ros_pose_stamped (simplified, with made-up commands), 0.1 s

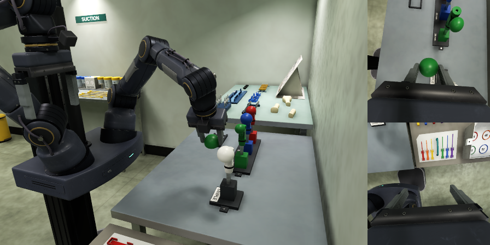R 271 -331 1159, 0 0 -100, 0 -100 0, 110. L 542 -1 981, 0 46 -89, 100 0 0, 50. Base. Camera 769 -735 1294, -38 87 -31, 92 39 -4
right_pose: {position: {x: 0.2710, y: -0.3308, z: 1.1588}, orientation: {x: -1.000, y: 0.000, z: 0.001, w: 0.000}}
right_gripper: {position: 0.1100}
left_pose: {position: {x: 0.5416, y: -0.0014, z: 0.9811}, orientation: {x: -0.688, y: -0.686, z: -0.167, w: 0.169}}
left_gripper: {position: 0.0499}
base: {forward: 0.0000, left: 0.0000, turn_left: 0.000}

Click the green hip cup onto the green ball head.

left_pose: {position: {x: 0.5790, y: 0.0447, z: 1.0032}, orientation: {x: -0.670, y: -0.669, z: -0.227, w: 0.227}}
left_gripper: {position: 0.0400}
base: {forward: 0.0000, left: 0.0001, turn_left: 0.000}
